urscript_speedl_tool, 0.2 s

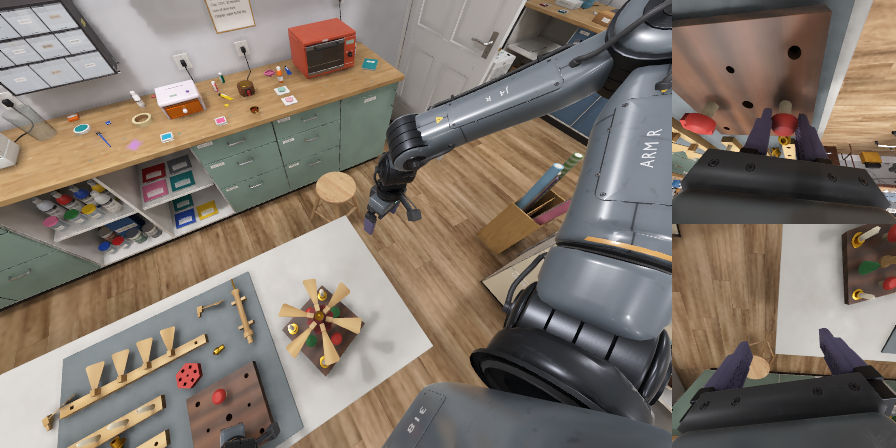R 132 563 351, 0 100 0, -72 0 -69, 94. L -274 788 -199, -41 90 -10, 24 0 -97, 34. Base. Camera 861, 0 86 51, 100 0 0

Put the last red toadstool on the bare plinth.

speedl(in_tool([0.000, 0.000, 0.000, 0.00, 0.00, 0.00]), a=5) # right
rq_move(0) # right
speedl(in_tool([0.000, 0.000, 0.000, 0.00, 0.00, 0.00]), a=5) # left
rq_move(121) # left
set_base([0.000, 0.000, 0.00])
